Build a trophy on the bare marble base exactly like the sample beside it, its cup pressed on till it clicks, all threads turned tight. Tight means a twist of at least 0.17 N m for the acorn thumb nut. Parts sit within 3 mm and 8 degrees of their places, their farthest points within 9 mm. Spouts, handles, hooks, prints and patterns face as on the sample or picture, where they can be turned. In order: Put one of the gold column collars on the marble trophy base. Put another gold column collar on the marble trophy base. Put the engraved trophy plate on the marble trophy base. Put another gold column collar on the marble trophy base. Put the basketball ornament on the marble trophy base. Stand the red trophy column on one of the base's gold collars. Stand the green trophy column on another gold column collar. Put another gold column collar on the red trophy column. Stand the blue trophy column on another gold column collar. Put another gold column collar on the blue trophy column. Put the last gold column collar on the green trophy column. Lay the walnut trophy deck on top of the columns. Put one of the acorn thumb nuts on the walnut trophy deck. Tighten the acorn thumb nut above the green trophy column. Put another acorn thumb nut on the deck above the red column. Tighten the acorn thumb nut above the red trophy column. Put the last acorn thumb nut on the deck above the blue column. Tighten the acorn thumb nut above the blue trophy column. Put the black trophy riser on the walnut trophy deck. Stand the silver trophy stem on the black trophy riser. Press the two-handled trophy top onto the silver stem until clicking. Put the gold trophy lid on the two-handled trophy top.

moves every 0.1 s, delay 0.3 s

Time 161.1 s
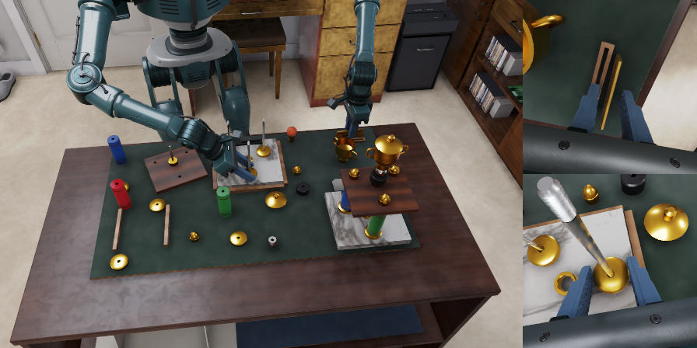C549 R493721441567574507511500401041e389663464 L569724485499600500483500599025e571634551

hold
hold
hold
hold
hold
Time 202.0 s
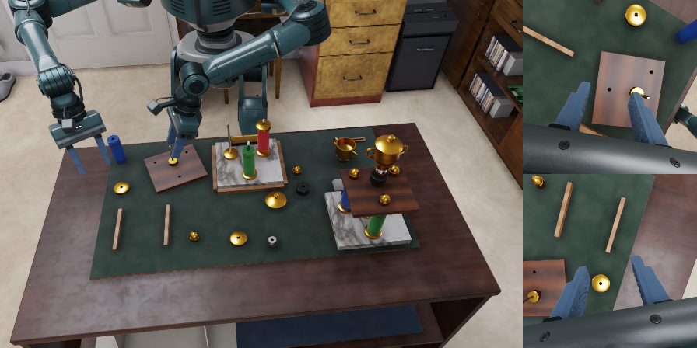C549 R398687415521593469418500443051e353632498 L438696440463592487466500594046e526626473

R500500500 L443506527500518499500
L448506525500517499500
L459504520500513500500
L474502512499509501500
L488501505
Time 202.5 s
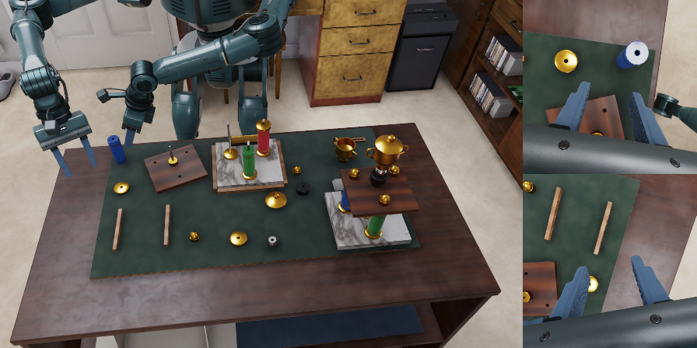C549 R393686412521593469417500444051e354631498 L406699454462593501501500600046e498634473

L496501502500501500500
L500500500
hold
hold
L500500500
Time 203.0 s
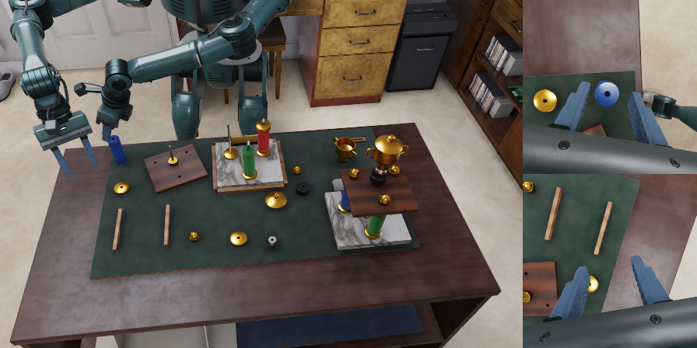C549 R393686412521593469417500444051e354631498 L393701460463593506516500599046e485638477

L499503500
L498509499
L498517499
L499523499
L499523500
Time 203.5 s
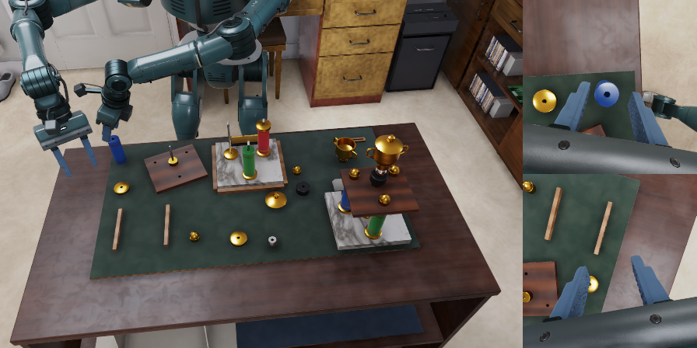C549 R393686412521593469417500444051e354631498 L393701459463593506516500599046e485638477

L499518500
L500511500
hold
L500501500
L500500500500500500476
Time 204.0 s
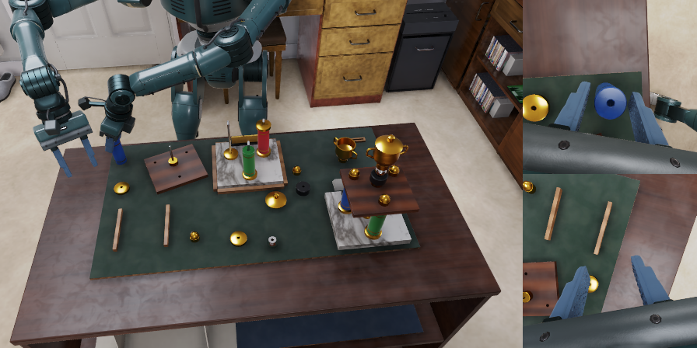C549 R393686412521593469417500444051e354631498 L393712459463593506516500599046e483644478

hold
hold
hold
hold
hold
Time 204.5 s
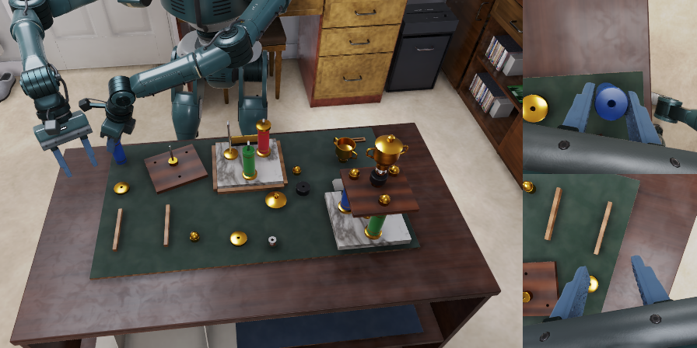C549 R393686412521593469417500444051e354631498 L393712459463593506516500599033e482645478

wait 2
L501493500
L504486500
L516481500e519483490
L529479500e533477486
L542476499
L551475500
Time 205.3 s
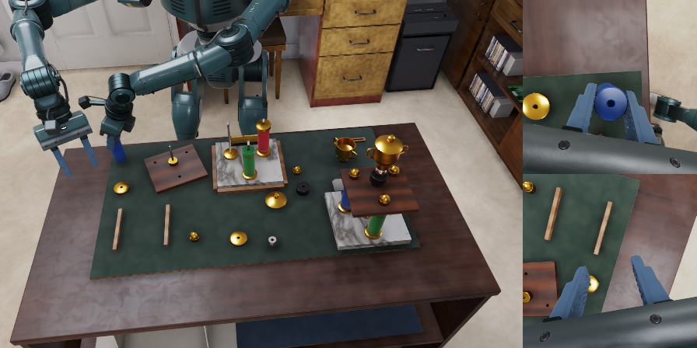C549 R393686412521593469417500444051e354631498 L393710459463593506515500599032e484643478

L555474500
L556473500
L555473501
L555473501
L555474500
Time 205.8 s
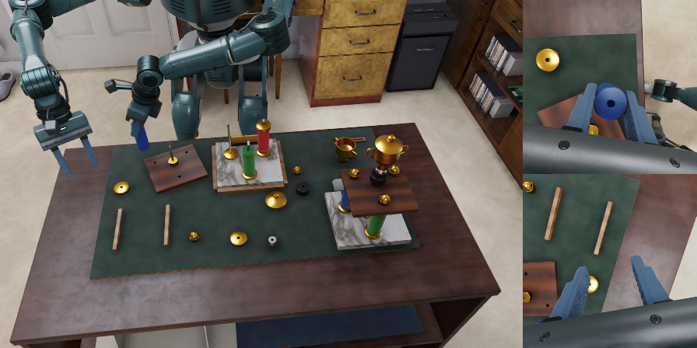C549 R393686412521593469417500444051e354631498 L416697460463593505515501599032e508631471

L554474500
L555473500
L555473500e550490522
L555473500501500500500e547490526
L554474499
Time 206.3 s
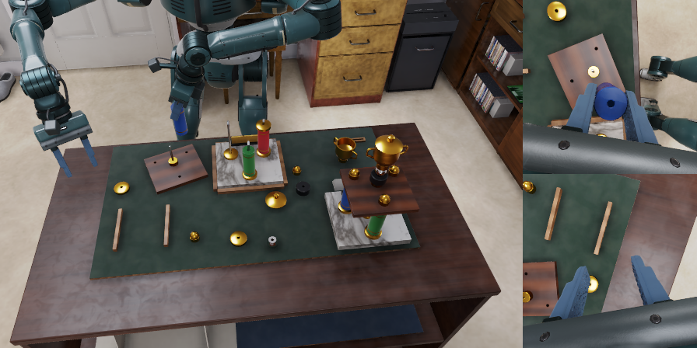C549 R393686412521593469417500444051e354631498 L445682461463593505515501599032e538623476

L549481499
L541489500
L528500500
L514509499
L505509499
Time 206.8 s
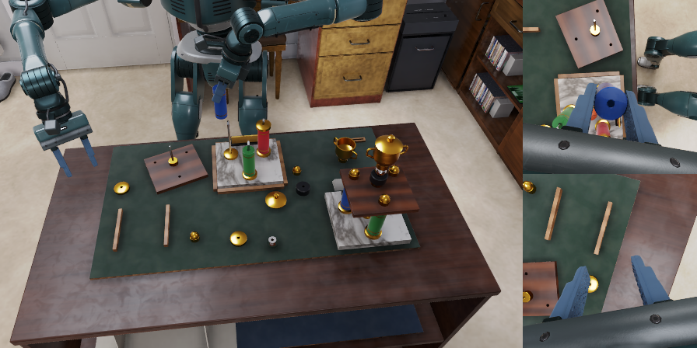C549 R393685412521593469417500444051e354631498 L474669462462592505515501599032e563619490

hold
hold
hold
L491502497
L483504495
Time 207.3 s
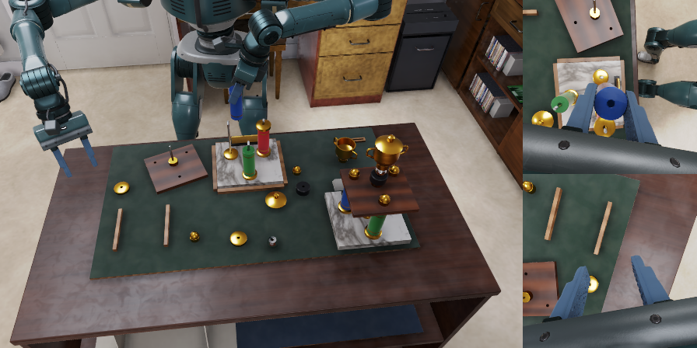C549 R393686412521593469417500444051e354631498 L482670462463593506515500599032e568622495

L484506495
L490508497
L496508499
L499507500
L500504500
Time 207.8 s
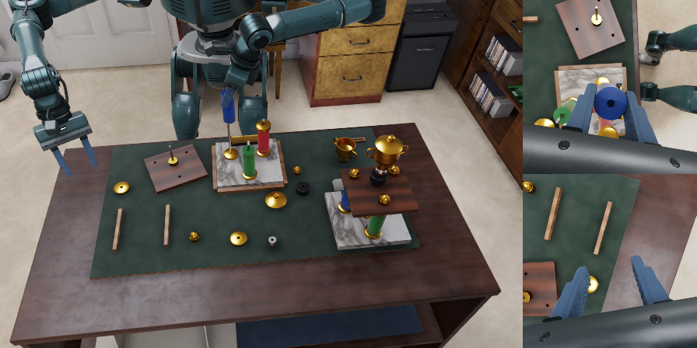C549 R393686412521593469417500444051e354631498 L477672460463593506516500599032e564622491

L500502500
hold
L500500500
L500501500
L500510500
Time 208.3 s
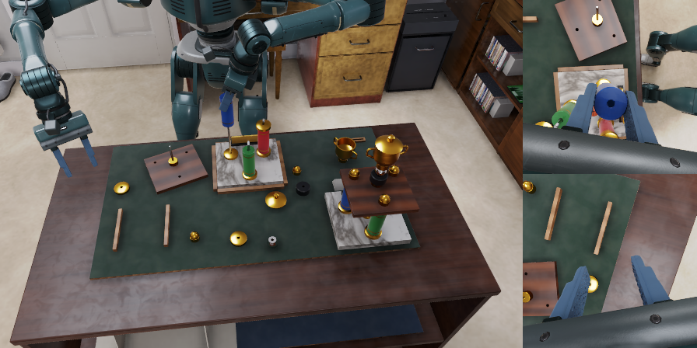C549 R393686412521593469417500444051e354631498 L476675460463593506515500599032e564623490

L500521500
L500535500e498510497
L500545500
L500548501
L501545501
L501534500
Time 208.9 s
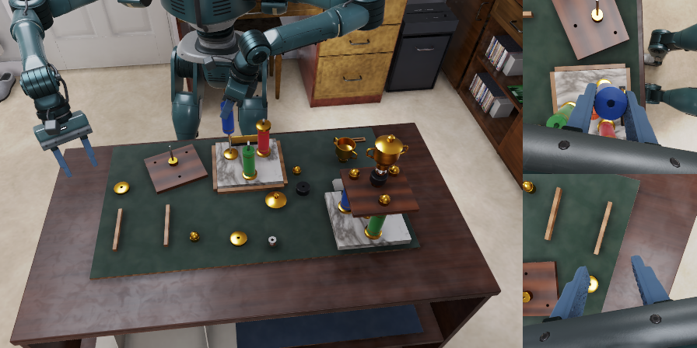C549 R393686412521593469417500444051e354631498 L476681460463593506515500599032e563626489

L500521500
L500510500
hold
hold
L500502500501500500510
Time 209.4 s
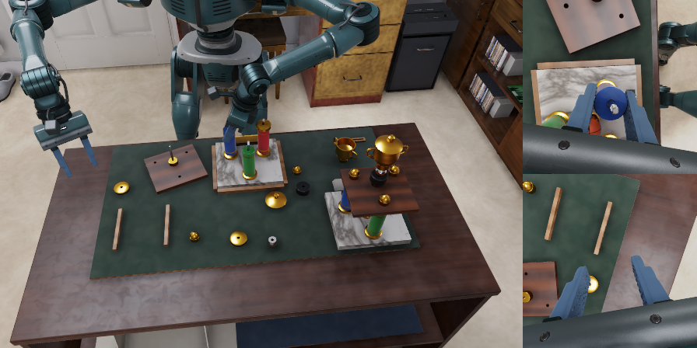C549 R393686412521593469417500444051e354631498 L476704460463593506515500599032e562634488

R501502500500499500506 L500499500501500500509
R503509506500495500500 L500489500500500500500
R507519513500489500500 L500476500
R512532522501482500500 L500463498500499500500e503482503
R516544528501476500500 L500455492500496500500e502478503
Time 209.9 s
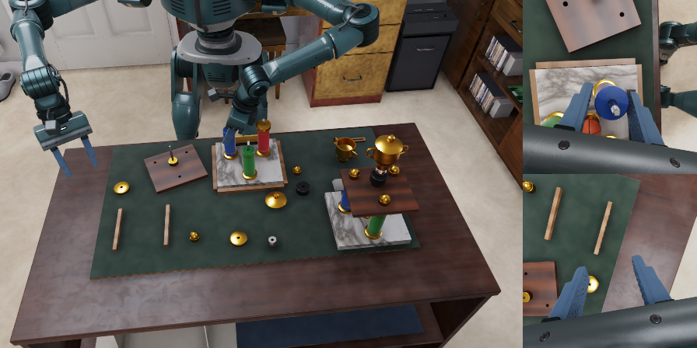C549 R393686412521593469417500444052e354632498 L476705460463593506515500599041e562635488

R517549532500474500500 L501464479500489501500
R517547531500475500500 L502482464500481502516
R513535523501481500500 L503501450500474504500
R508524516501487500500 L504513439500468504500
R504511508500494499500 L505518435499466504500e486504490
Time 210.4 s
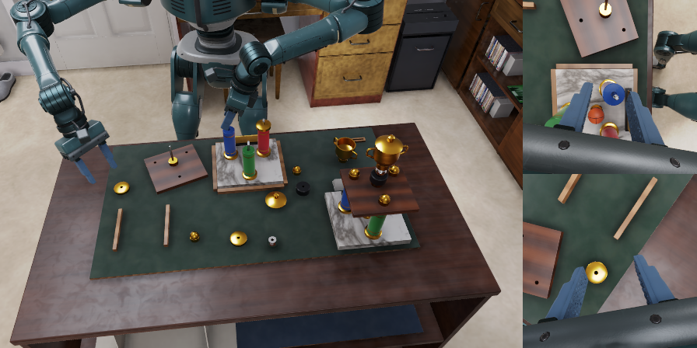C549 R399704424530593478442500419057e349640501 L476687456462592502507500600041e563627489

L505518434498465504500
R500500500500500500500 L506518433497465504500
R500499499 L507519435496466503500
L508521436495466503500
L507523439495468502500
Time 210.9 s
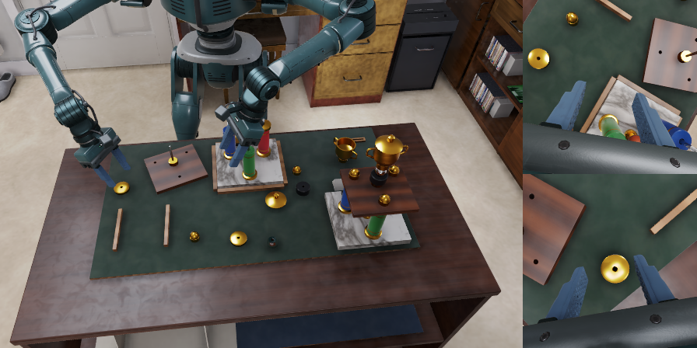C549 R403715432535593485460500409057e349646503 L479692424460589479452499588057e557629484

L505530454497475502500
L504536470497484501500
L502534485498492500500
L500527495499497500500
L500515500
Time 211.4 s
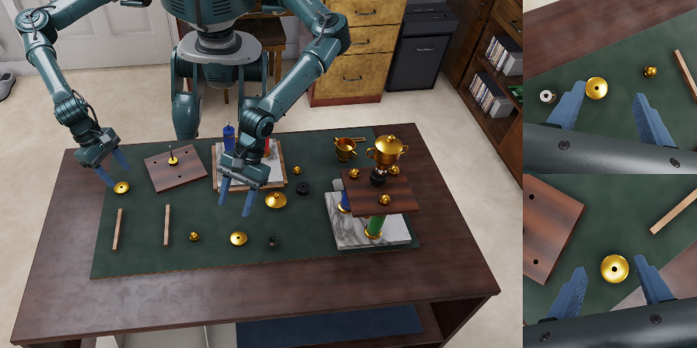C549 R403715432534593485460500409057e349646503 L484704393475586455412499547057e541636476

hold
hold
hold
R499506500
R498513500
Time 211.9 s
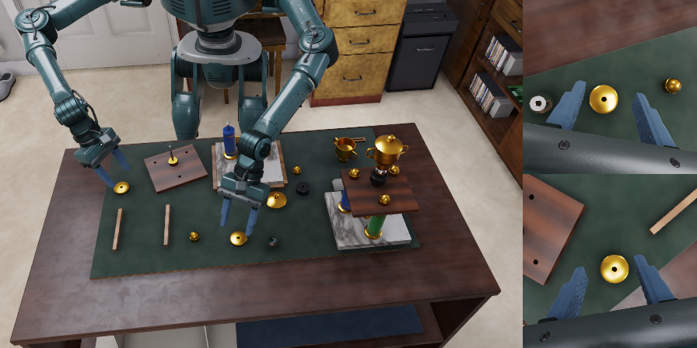C549 R403715432534593485460500409057e349646503 L485715389478585452409500540057e536643475

R499521500
R499525500e505508497
R499521500
R500514500
R500508501 L500500500
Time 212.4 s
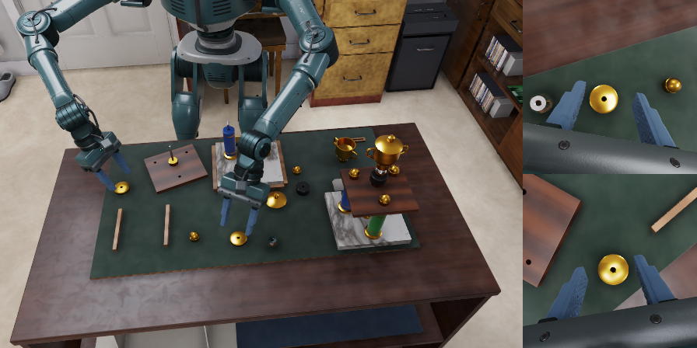C549 R403720432534593485460500409057e350649503 L485715389478585452409500541057e536643475

hold
hold
R500499500500500500476
hold
hold
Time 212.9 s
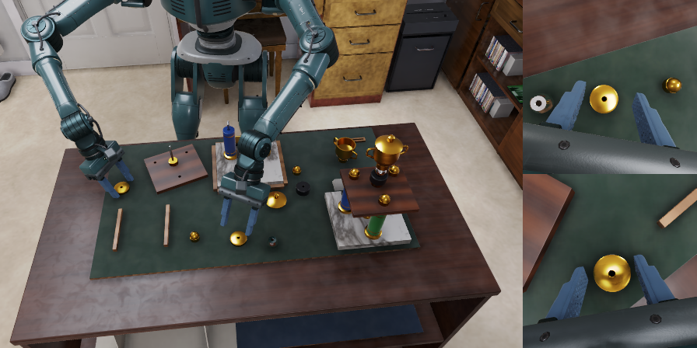C549 R402727432534593485459500409057e351651502 L485715389478585452409500541057e536643475

hold
hold
hold
hold
R500500500500500500490
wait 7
R502489500
R506478502
R519468508
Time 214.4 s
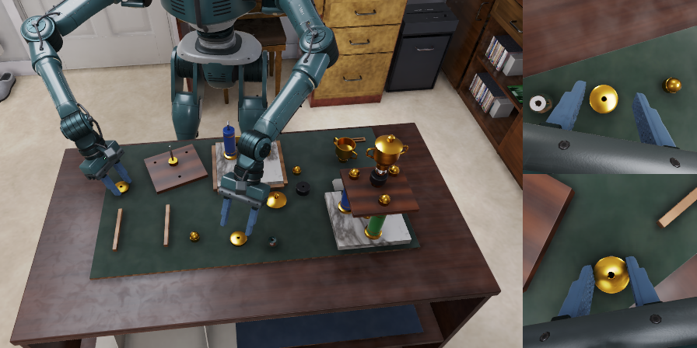C549 R402727432534593485459500409039e351651502 L485715389478585452409500541057e536643475

R534465515
R545466520
R550471522
R553474523
R555476524
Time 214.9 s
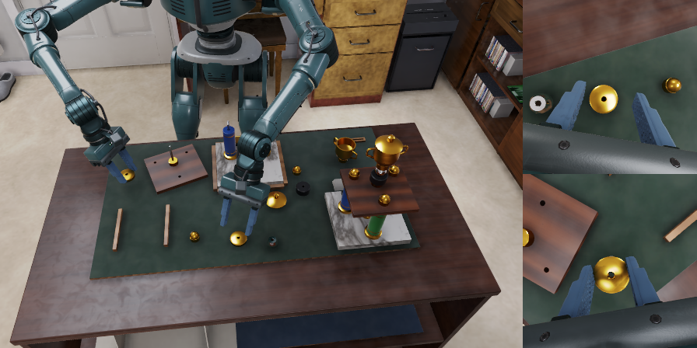C549 R408717434534593484459500409039e349645502 L485715389478585452409500541057e536643475

R555477524e520485484
R554477523e524485482
R554477524500500499500e529486482
R554476524e534484482
R553476523e536484483 Le499498499
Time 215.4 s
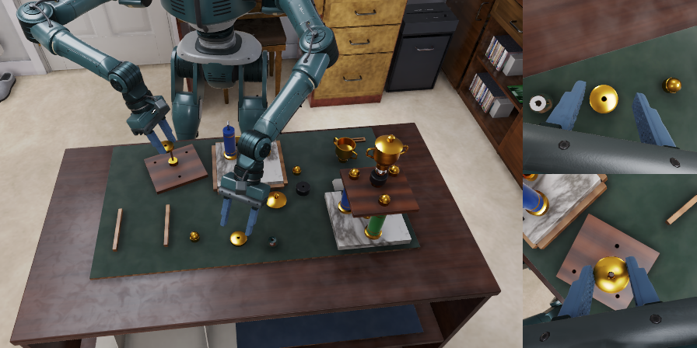C549 R439700449534593485460500408039e358637495 L485715389478585452409500541057e536643475

R549479522500500500500
R537484516
R525489511
R512494505
hold
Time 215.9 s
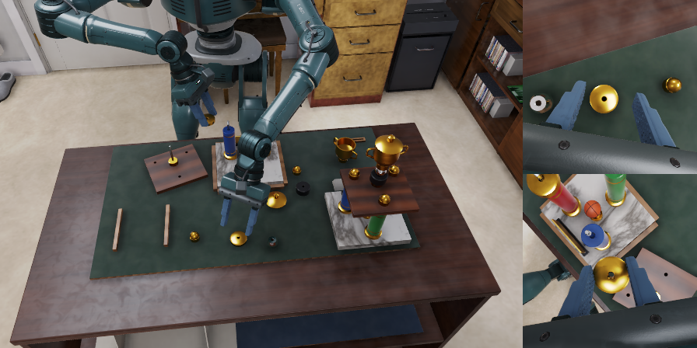C549 R464689461534593485460500408039e376629486 L485715389478585452409500541057e535642474

hold
hold
R507502492
R513504485
R512506486
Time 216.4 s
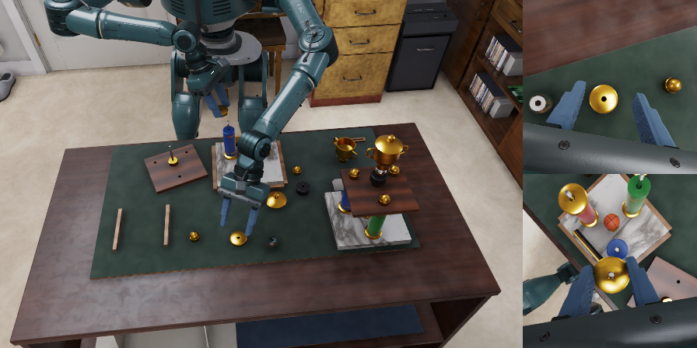C549 R473685465534593485460500408039e381627485 L485715389478585452409500541057e535642474

R508508491
R504508496
R501507498
R500505500
hold
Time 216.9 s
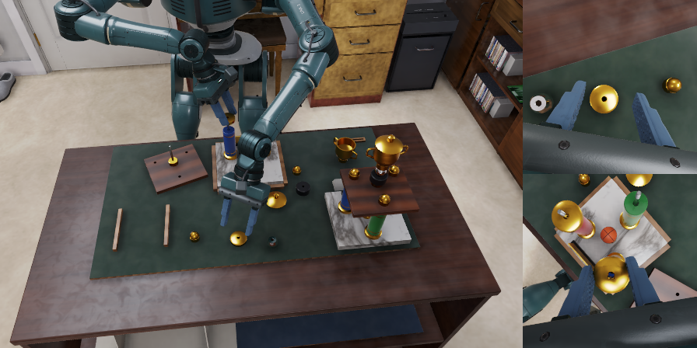C549 R478688460534593485460501408039e387629484 L485715389478585452409500541057e535642474

hold
hold
R500507500 L500506499
R500515500 L501513499
R500517500 L501521499
R500513500 L501524499
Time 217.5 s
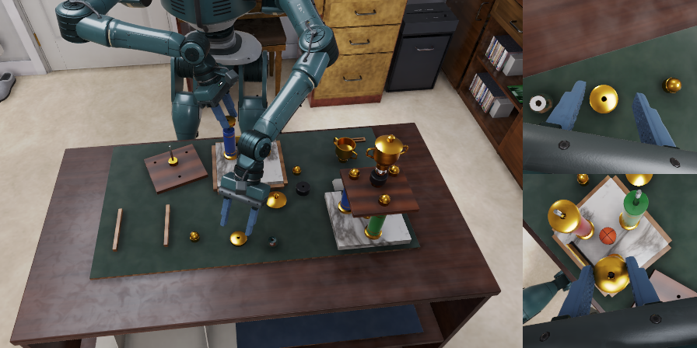C549 R478690460534593485460500408039e387630483 L485715389478585452409500541057e535642474

R500508500 L500521500
L500514500
L500508500
hold
hold
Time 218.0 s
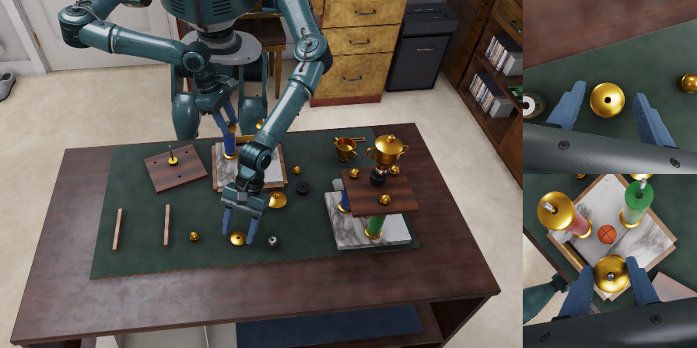C549 R478696460534593485460500408039e388634483 L485725389478585452409500541057e532649474

L500500500500500500476
hold
hold
hold
hold
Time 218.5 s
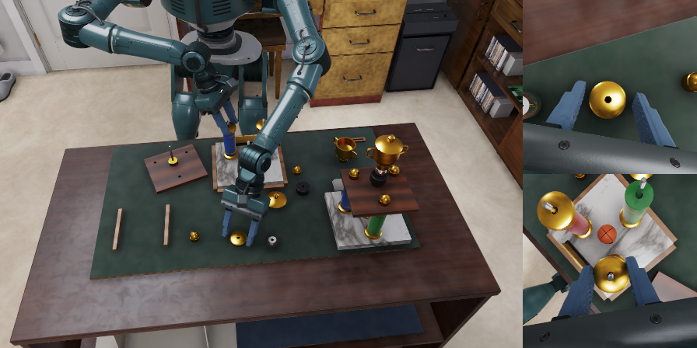C549 R478696460534593485460500408039e388634483 L485727389478585452409500541052e532650475

hold
hold
L500500500500500500490
hold
hold
L501501499
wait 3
R500502500499500500512
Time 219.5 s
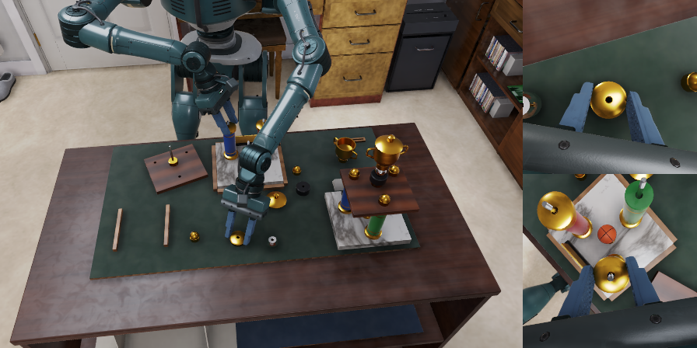C549 R478696460534593485460500408039e388634483 L485727389478585451409500541040e532650475

R500500500 L500499500
R499496500500500500500 L500495500
R495491502 L500488501
R485493506 L501482508
R475497509500499500492 L501478517
R464503506500494498500 L502472527
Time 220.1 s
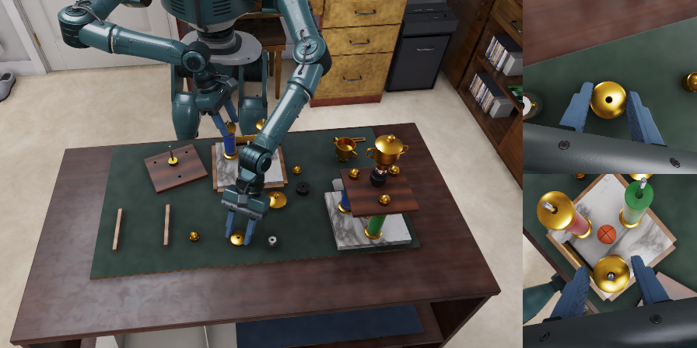C549 R478695460534593485460500408051e387633483 L485726389478585452409500541040e532649475

R455508500499488497500 L503466535
R450513495499484496500 L503464539
R449516492499481495500 L503463541e529469514
R451516489499480494500 L503463541e526472515
R455514489500481495500 L503463541
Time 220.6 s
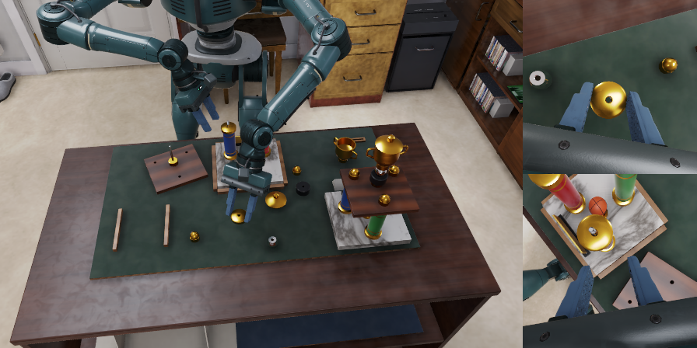C549 R463695462538592487468500405043e371634488 L486712400478584451409500541040e545637477

R465512491500484496500 L503464539
R478508494500489497500 L503468535501500500500
R489504497 L502476527
L501485518
L500493508
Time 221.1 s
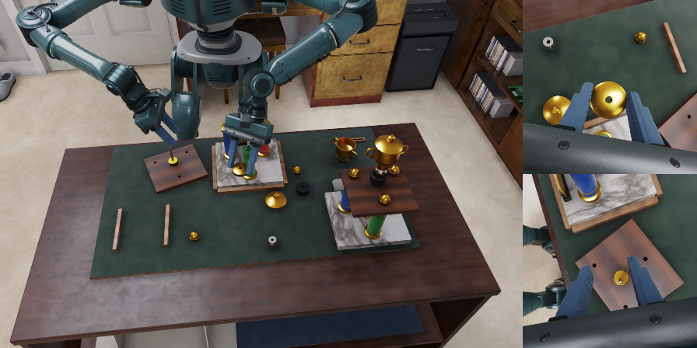C549 R439702456549587500500500400043e352643499 L487692421478584451409500541040e559624487

hold
hold
L503500507
L507500515
L510501519
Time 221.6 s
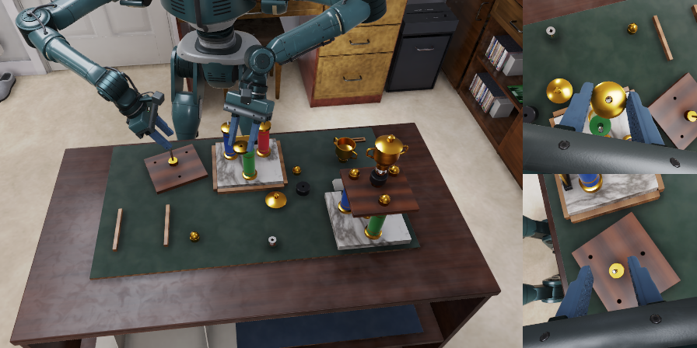C549 R436703455550587503505500400043e351644500 L487685430478585451409500541040e563621491

L510503519e512499511
L506505513
L502507506
L501508502
L500507500
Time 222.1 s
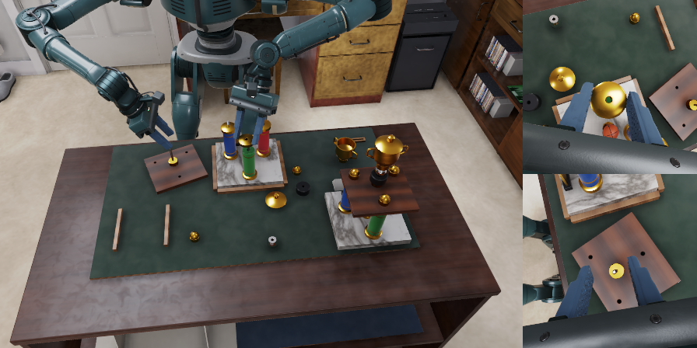C549 R436703455550587502505500400043e351644500 L490685437478584451409500540040e568621495

L500504500
hold
hold
R501511499 L500507500
R501523499 L500515500
